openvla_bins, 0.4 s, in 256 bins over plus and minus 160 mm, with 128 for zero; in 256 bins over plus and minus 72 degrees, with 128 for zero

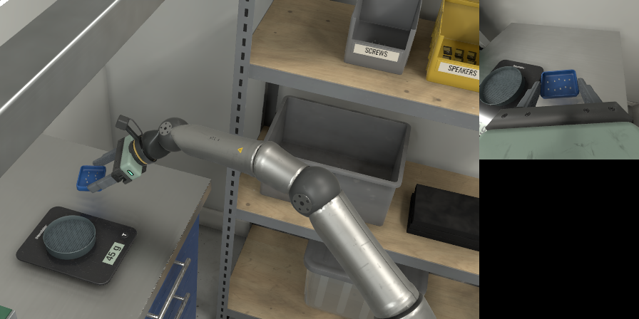R -335 36 1431, -85 41 32, -4 -66 75, 74. Camera 1065, 7 -75 -66

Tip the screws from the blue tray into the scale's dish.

128 127 127 128 128 128 151
